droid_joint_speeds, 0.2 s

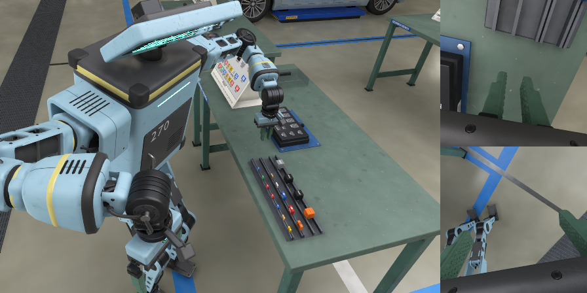R joints -2 114 20 114 112 -83 30, 372 -425 332, 0 0 -100, 0 -100 0, 110. L joints 81 84 -92 126 73 -71 -2, 311 398 93, 0 0 -100, -72 -69 0, 19. Torso joints 492. Base. Camera 633 -694 952, -34 69 -64, 88 47 4

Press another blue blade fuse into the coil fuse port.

[0.02, -0.01, 0.00, 0.00, 0.00, -0.01, 0.00, 0.00, 0.36, -0.62, -0.38, 0.11, -0.16, -0.14, 0.71, 0.83, -0.002, 0.000, 0.000, 0.00]
